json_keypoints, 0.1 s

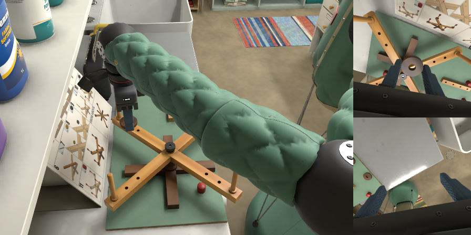R 732 -332 270, 0 0 -100, 0 -100 0, 110. L 659 441 221, 0 -1 -100, 44 -90 1, 43. Camera 399 1017 769, 17 -73 -66, -97 -24 1
{"right": {"points": [732.7, -331.7, 390.1, 732.5, -266.9, 270.0, 732.4, -396.9, 270.2]}, "left": {"points": [659.1, 442.0, 341.4, 672.8, 412.9, 221.6, 645.4, 469.2, 221.2]}}

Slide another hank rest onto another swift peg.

{"right": {"points": [733.1, -331.4, 390.5, 732.9, -266.7, 270.4, 732.8, -396.7, 270.7]}, "left": {"points": [658.2, 497.9, 347.6, 668.4, 471.4, 227.5, 647.3, 525.2, 227.7]}}
